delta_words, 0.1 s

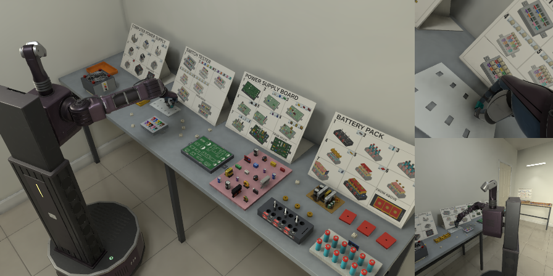R -275 1188 1748, 0 100 0, 73 0 68, 5, tips 12 26 105, 13 50 106, 5 36 62, -8 34 55, -18 33 50. Base. Camera 1210, -4 64 77, 100 6 0

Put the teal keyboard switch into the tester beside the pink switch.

R left 1 up 10 near 2 close 5t501504499i501497498m500500498r500500498l501501499 B500500500
